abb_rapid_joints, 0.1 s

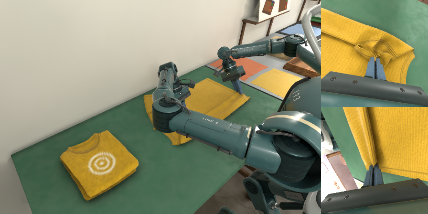R joints 93 36 -106 75 -61 107 -51, 427 -231 27, -61 -1 -79, 79 0 -61, 3. L joints 88 23 -93 69 113 -102 55, 469 115 34, -47 -7 -88, -13 99 -1, 4. Torso joints 255. Base. Camera -10 649 638, 61 -50 -62, -65 -76 -1
T_ROB_R: MoveAbsJ [93.1,35.9,-106.3,75.3,-60.8,106.8,-51.0], vmax, fine, tool0;
T_ROB_R: g_MoveTo 3.1;
T_ROB_L: MoveAbsJ [88.1,22.8,-93.0,68.7,112.8,-102.2,55.3], vmax, fine, tool0;
T_ROB_L: g_MoveTo 3.6;
Set_torso [254.7];
Set_base [0.0,0.0,0.0];

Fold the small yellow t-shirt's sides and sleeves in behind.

T_ROB_R: g_MoveTo 3.4;
T_ROB_L: MoveAbsJ [87.9,21.4,-93.0,65.8,113.0,-103.7,52.6], vmax, fine, tool0;
T_ROB_L: g_MoveTo 3.8;
Set_base [0.1,0.0,0.0];
